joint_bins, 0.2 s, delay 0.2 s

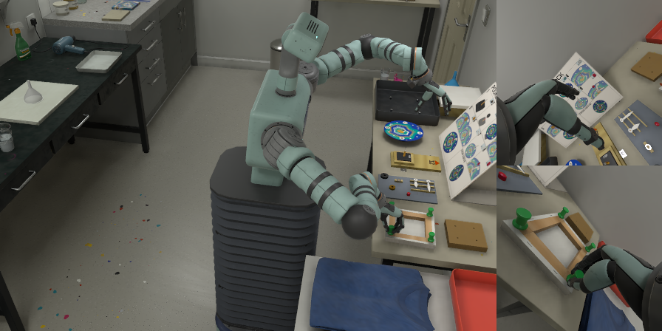R joints 65 56 -87 131 50 -100 131, 408 -148 891, 9 -5 -99, 100 0 9, 6, tips 13 29 105, 18 49 106, 4 48 104. L joints 90 67 -59 111 104 -103 97, 511 176 1166, 0 0 -100, -100 0 0, 81, tips 13 10 103, 18 -89 104, 3 -90 105. Torso joints 286. Base. Camera 193 -1427 2005, -16 80 -58, 98 20 0

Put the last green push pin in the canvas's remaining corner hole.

129 129 130 131 132 126 128 0 128 125 129 128 130 129 128 129 128 128 128 128 129 128 128 128 255 128 128 128 128 128 128 128 128 128 128 128 128 128
